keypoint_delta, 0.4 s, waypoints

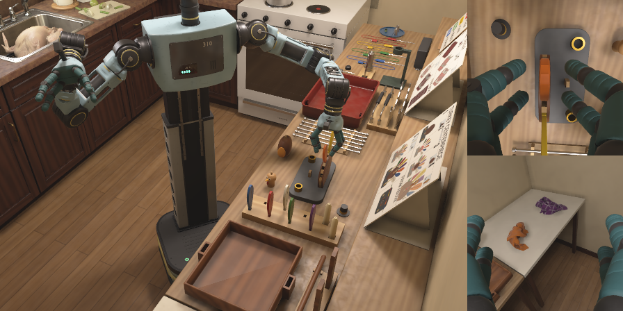R -442 618 1032, 15 24 -96, -98 12 -13, 112, tips 19 -66 131, 19 66 131, -19 66 131, -19 -66 131. L 312 965 1255, -9 97 -23, -92 0 39, 36, tips 19 26 131, 19 -26 131, -19 -25 131, -19 26 131. Base. Camera 1168, 0 62 79, 100 1 0

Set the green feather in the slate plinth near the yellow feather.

R500500500 L505422515497500503505500500t500501500i500499500m500500500r500500500 B500500500
